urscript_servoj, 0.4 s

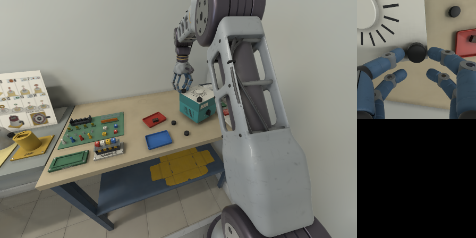R joints 7 40 68 0 72 -112, 975 -87 169, 0 0 -100, -25 97 0, 32, tips 19 -24 147, 18 24 147, -18 23 146, -18 -24 147. Torso joints 319. Base. Head -19 39. Camera 321 162 503, 74 -26 -63, -33 -94 0
servoj([0.1298, 0.6949, 1.1945, 0.0013, 1.2556, -1.9544])
rq_move(189)
set_thumb([0.019, -0.024, 0.147])
set_index([0.018, 0.024, 0.147])
set_middle([-0.018, 0.023, 0.146])
set_ring([-0.018, -0.024, 0.147])
set_torso([0.319])
set_base([0.000, 0.000, 0.0000])
set_head([-0.3342, 0.6768])

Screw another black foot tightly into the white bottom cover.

servoj([0.1271, 0.6935, 1.1967, 0.0009, 1.2549, -2.0208])
rq_move(195)
set_thumb([0.019, -0.022, 0.147])
set_index([0.018, 0.022, 0.147])
set_ring([-0.018, -0.022, 0.147])
set_base([0.000, 0.000, 0.0001])
